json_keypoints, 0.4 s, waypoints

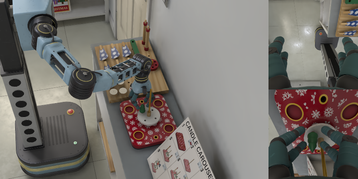R 454 -396 97, 1 -21 -98, 100 6 -1, 31, tips 19 -24 131, 19 24 131, -19 23 131, -19 -23 131. L 402 254 320, 0 0 -100, 0 -100 0, 112, tips 19 66 131, 19 -66 131, -19 -66 131, -19 66 131. Base. Camera 125 -1450 1475, 17 63 -76, 97 -22 4
{"right": {"points": [453.5, -371.0, 213.9, 428.9, -397.9, 96.7, 479.8, -394.8, 96.5], "thumb": [18.6, -23.6, 131.4], "index": [18.6, 23.6, 131.2], "middle": [-18.6, 22.9, 130.7], "ring": [-18.6, -22.9, 131.0]}, "left": {"points": [402.2, 253.9, 439.9, 402.0, 188.1, 319.8, 401.9, 319.8, 319.9], "thumb": [18.6, 66.1, 131.0], "index": [18.6, -66.1, 131.0], "middle": [-18.6, -66.1, 131.0], "ring": [-18.6, 66.1, 131.0]}, "base": [0.0, 0.0, 0.000]}

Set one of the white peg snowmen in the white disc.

{"right": {"points": [459.8, -362.1, 259.3, 433.1, -386.5, 142.1, 483.7, -388.0, 141.8], "thumb": [18.6, -24.8, 131.4], "index": [18.6, 24.8, 131.2], "middle": [-18.6, 23.1, 130.7], "ring": [-18.6, -23.0, 130.9]}, "left": {"points": [401.9, 254.1, 439.9, 401.9, 188.3, 319.9, 401.7, 320.0, 319.9]}, "base": [-0.1, 0.0, 0.000]}
